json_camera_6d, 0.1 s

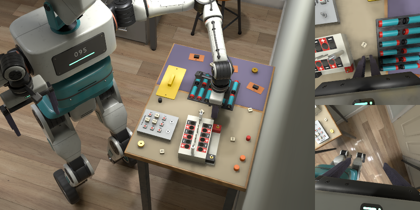R -390 51 1334, 2 60 80, -80 48 -35, 128. L 235 32 1684, 2 60 80, 29 -77 57, 17. Base. Camera 1384, -2 -60 -80
{"right": {"position": [-0.390, 0.051, 1.334], "rotation": [0.594, 0.637, -0.491, -0.804, 0.483, -0.345], "gripper": 0.128}, "left": {"position": [0.235, 0.032, 1.684], "rotation": [-0.956, -0.226, 0.188, 0.293, -0.766, 0.572], "gripper": 0.017}, "base": [0.000, 0.000, 0.000]}

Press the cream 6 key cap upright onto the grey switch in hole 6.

{"right": {"position": [-0.390, 0.051, 1.334], "rotation": [0.594, 0.637, -0.491, -0.804, 0.483, -0.345], "gripper": 0.128}, "left": {"position": [0.234, 0.022, 1.672], "rotation": [-0.958, -0.219, 0.183, 0.285, -0.768, 0.574], "gripper": 0.000}, "base": [0.000, 0.000, 0.000]}
